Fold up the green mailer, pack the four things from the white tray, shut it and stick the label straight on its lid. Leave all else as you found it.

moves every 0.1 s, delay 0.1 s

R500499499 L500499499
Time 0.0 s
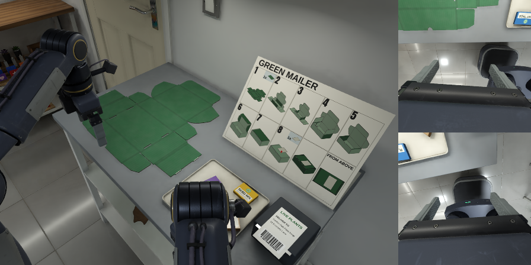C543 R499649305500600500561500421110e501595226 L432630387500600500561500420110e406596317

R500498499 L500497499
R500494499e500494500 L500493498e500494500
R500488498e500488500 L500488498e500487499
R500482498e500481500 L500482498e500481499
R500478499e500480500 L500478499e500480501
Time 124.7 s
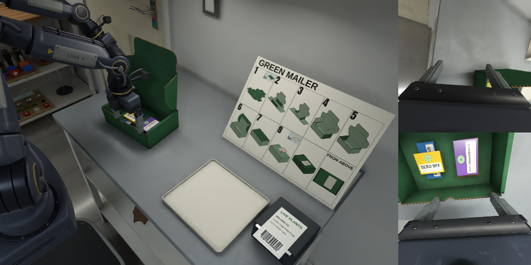C543 R443662431500600500576500435109e383566398 L424652511551586498569457441092e336566474

hold
hold
L501499498
L502499498
L502499498
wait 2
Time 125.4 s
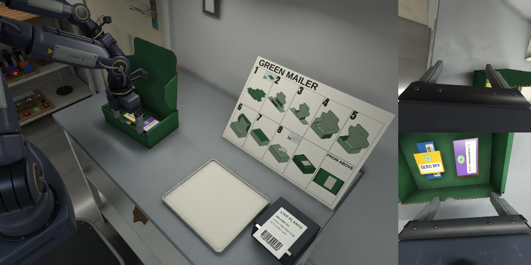C543 R443662431500600500576500435109e383566398 L425651510551586498569457441092e336566473

hold
R500510499 L505499486
R500511499 L508499473500499501500
L499499467501499500500
L490499464503499499500
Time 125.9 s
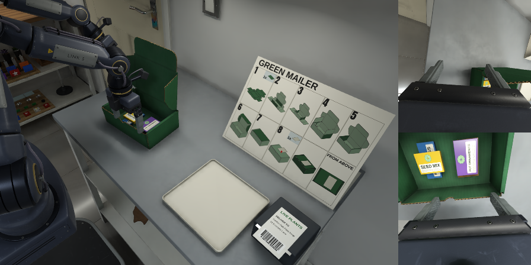C543 R443662432500600500575500434110e383566398 L424651501552586499569457442091e336562470

L490500462505498499500
L495499463508497499500
L502498467511497500500e505481471
L509495471514496501500e515481468
L515494477515497502500e525483467
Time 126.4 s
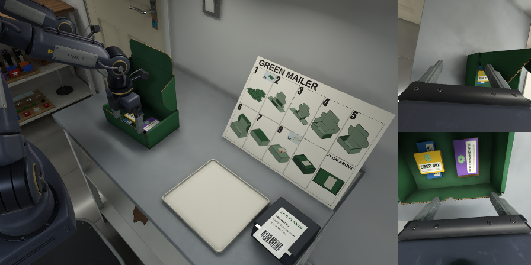C543 R443662431500600500575500434110e383566398 L423650486552584515572466440092e335552456

L519493483516498503500e532486465
L521493489516498504500e535489464
L524493493516498504500e540493462
L531493498519498505500e548498459
R499511498 L532493503517499505500e544504466
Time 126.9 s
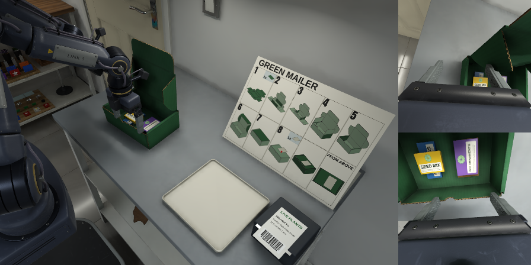C543 R443662432500600500575500434110e383566398 L434647481546578542576489437092e354547436

L524495505511500503500e528506482
L514498506506500502500
L510499506504500501500
L508500504
L505500502
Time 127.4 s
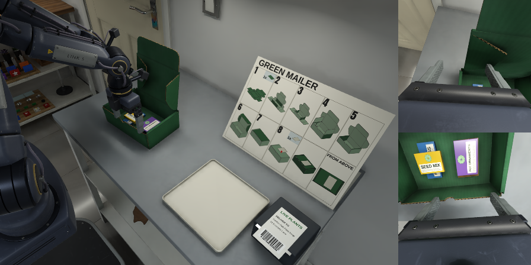C543 R443662432500600500575500434110e383566398 L442646484543574551577500436092e364550431

hold
hold
L487489489498507504500
R499509498 L475478480495515509500
R500498498500499501500 L478467480496520513500
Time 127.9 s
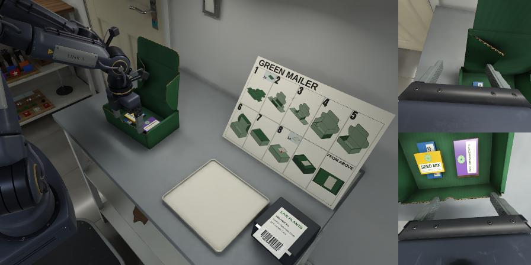C543 R443662431500600500575500434110e383566398 L436640479543580542567503426092e353547436

R504487496 L491461481499523516500
R517487489503500504500e519489494 L501458482501525517500
R529495480507500507500e538486494 L505459483502526518500
R536502475508500509500e551487494 L509464484502526517500
R537503475509500510500e555490492 L513468485501526517500
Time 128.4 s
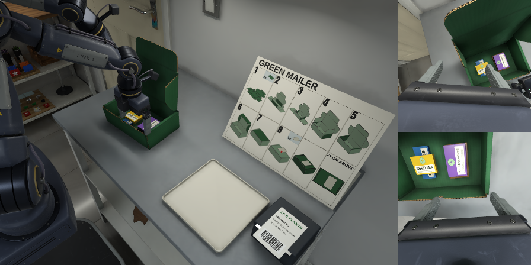C543 R455660423489599509574514435110e397560395 L438620471533590527524520405092e343547443

R536503476508500510500 L515472486501526516500
R535504477508500509500 L518474486501526515500
R529509480507500507500 L520477486501527514500
R522515484506500506500 L523480487500528513500
R512516492 L525483488499528513500
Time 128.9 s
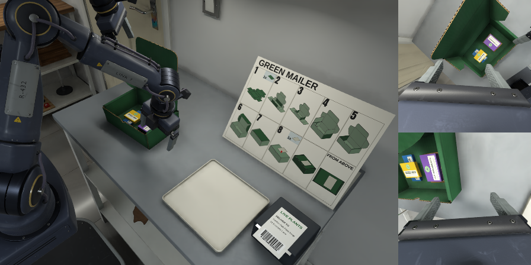C543 R470664414476595521571532438110e423560390 L447608464520597517475521405092e358552445

R503513498e510509507 L526487490499526512500
R498511500e503508508 L529495494498525511500
R498512499e503508507 L532502497497524510500
R498513499 L526506499498518507500
hold
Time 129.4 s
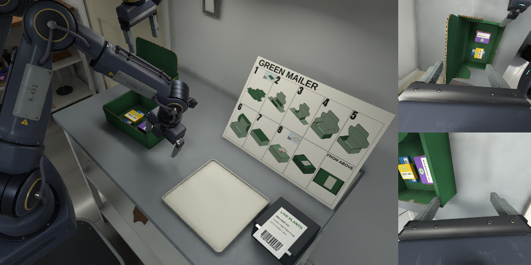C543 R471667413473593525570537439110e427562390 L462606461506600507435509425092e384567444

L502501500500501500500
R499511498 L499500501
hold
L501508503499500500500
R499511498 L503522506498500501500
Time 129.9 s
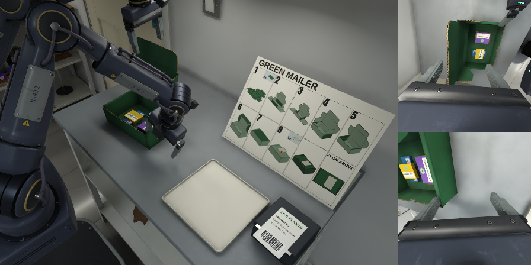C543 R471667413472593526570538439110e428563390 L463609462506600506434508425092e385569444

L496532497497500502500
L483532479496500503500
L471530467496500503500
L468528464497500502500
L472530468498500502500
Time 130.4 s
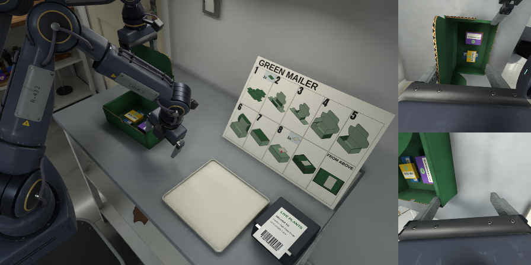C543 R471667414472592526570538439110e428563390 L454624451502600501434502425092e375562448

L478535474
L485540482
L492548490
L503544504503501498500
L511513514512500489500
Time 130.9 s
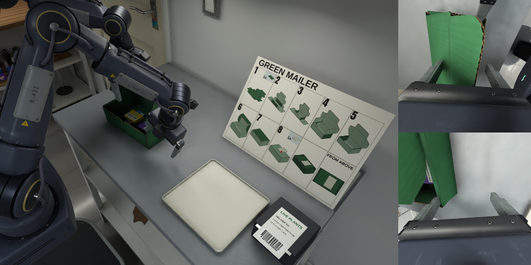C543 R471667414471592526570538439110e428563390 L448643444503600503434504425092e372560448

L516500519514500487500
L519505523510500491500
R499512498495500496500 L522511528507500494500
L526514532507500494500
L527512536511500493500
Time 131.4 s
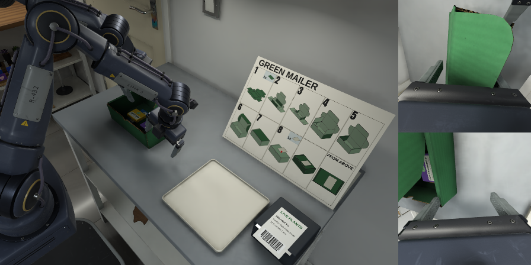C543 R470667414472592526569538439110e428563390 L457645455520596521437528428092e373560446

L526505534514500489500
L526501533517499486500
L526499532519499484500
L519498523515500488500
L508498511507501494500
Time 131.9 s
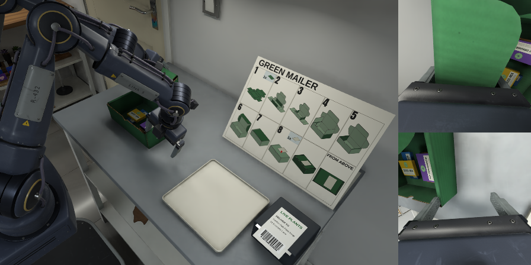C543 R471667414471592526569539439110e428563390 L470646470539581544447559439092e379561440

L502498504
L500499502
L500499501501500500484
L493497490498502502500
L482494473494505506500
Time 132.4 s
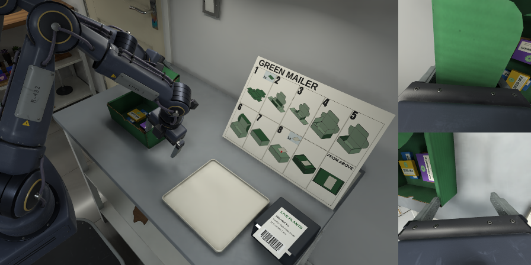C543 R471667414471592526569539439110e428563390 L470646470540580544446560440092e378561440

L473486464490506510500
L468479466488505513500
L469470474486503514500
L472463481485501515500
L480457487484500516500
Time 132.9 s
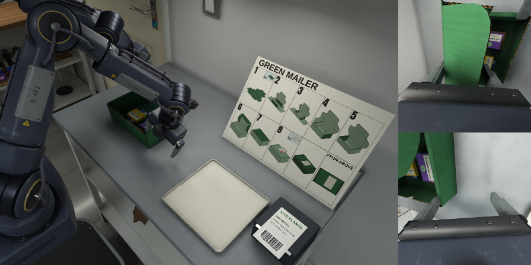C543 R471667414472592526569539439110e428563390 L455633455523594523432533435076e366555445

L489454493484500516500
L501462501485500514500
L512476510487500512500
L518487516489500511500
L513494512493501507500
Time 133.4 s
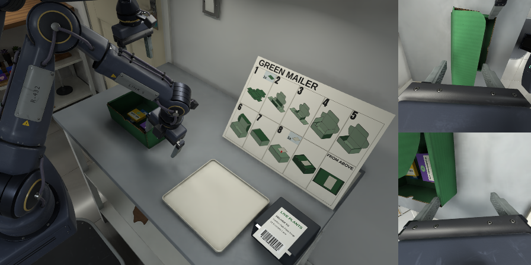C543 R471667414472592526569539439110e428563390 L457617458499600500428499431076e380566448

hold
L500498500
hold
hold
hold
hold
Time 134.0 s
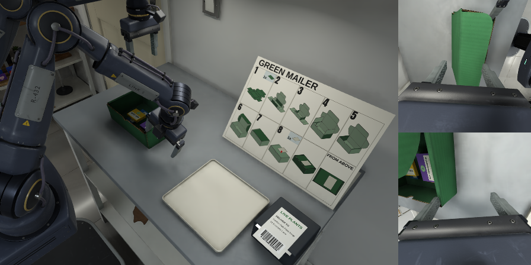C543 R471667414472592526570539439110e428563390 L458617459497600497427496431076e383569448

L499500500
hold
L499500500
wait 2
L505512505500499501500
L509523507499499501500
L501527499498499502500
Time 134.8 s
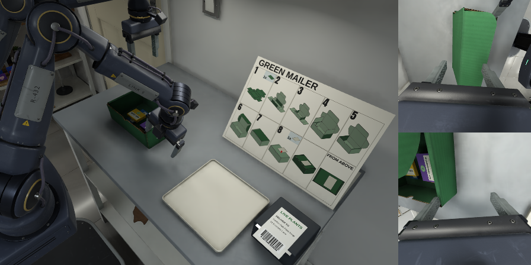C543 R471667414472592526569539439110e428563390 L460622461496600497428495431076e386572448

L489524488
L483522483499500501500
L483523483498500501500
L485524486498500502500
L487525488
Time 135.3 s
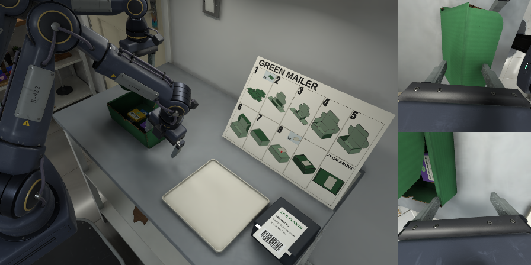C543 R471667414472592526570538439110e428563390 L453634454493600493429491431076e379567451

L490525490
L493525492
L495524495502500498500
L496523497504500496500
L497521498507500493500
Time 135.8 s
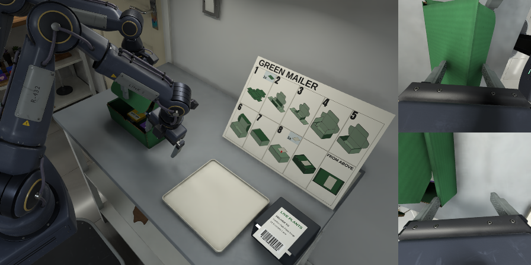C543 R471667414472592526570538439110e428563390 L449647451495600496428494430077e377566452

L499520498509500491500
L500512499506500494500
L500505500
hold
L500501500500500500500
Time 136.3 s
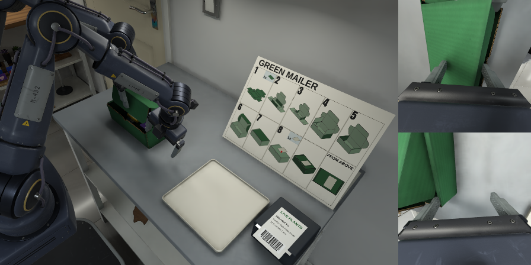C543 R471667414472592526569539439110e428563390 L448652450504600504428506430077e374563450

hold
L500502500501500499503
L499506499505500496500
L498511498509500492500e493492494
L498514497510500490500e493490491
L497514497509500491500
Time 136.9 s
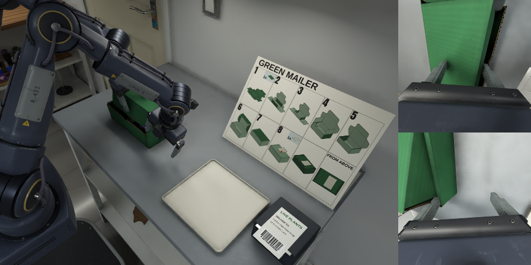C543 R471667414472592526570538439110e428563390 L448657449516597516430522432080e372560448

R500508497496500497500 L497510497502500498500
R500505498497500498500 L497506496493500507500
R501500498499500498500 L497505496488500512500
R502496498499500498500 L497505497487501512500
R502489495498502498500 L497505497487501512500
